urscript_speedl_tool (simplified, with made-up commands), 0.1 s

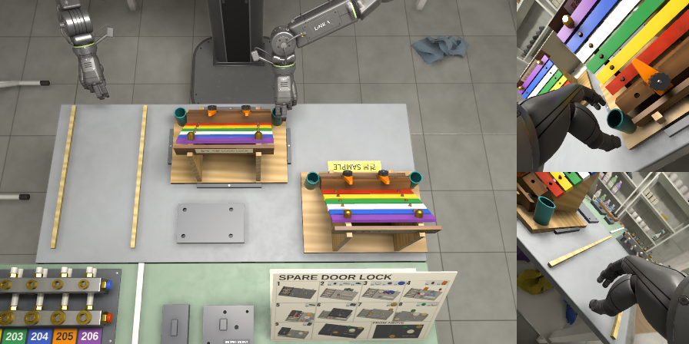R -455 1156 674, 0 100 -10, 20 -10 -97, 30, tips 13 18 104, 20 61 105, 5 61 106, -8 34 56, -18 33 50. L 69 1148 613, 5 100 -2, -4 3 100, 58, tips 13 -4 104, 19 -75 105, 5 -75 105, -8 -34 55, -18 -33 50. Base. Camera 1246, 0 94 34, 100 0 0

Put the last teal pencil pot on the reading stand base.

right: speedl(in_tool([0.000, 0.000, 0.000, 0.00, 0.00, 0.00]), a=5)
right: rq_move(159)
right: set_thumb([0.000, 0.000, 0.000])
right: set_index([0.000, 0.000, 0.000])
right: set_middle([0.000, 0.000, 0.000])
right: set_ring([0.000, 0.000, 0.000])
right: set_little([0.000, 0.000, 0.000])
left: speedl(in_tool([-0.084, 0.050, -0.082, 0.00, 0.00, 0.00]), a=5)
left: rq_move(65)
left: set_thumb([0.000, 0.000, 0.000])
left: set_index([0.000, 0.000, 0.000])
left: set_middle([0.000, 0.000, 0.000])
left: set_ring([0.000, 0.000, 0.000])
left: set_little([0.000, 0.000, 0.000])
set_base([0.000, 0.000, 0.00])
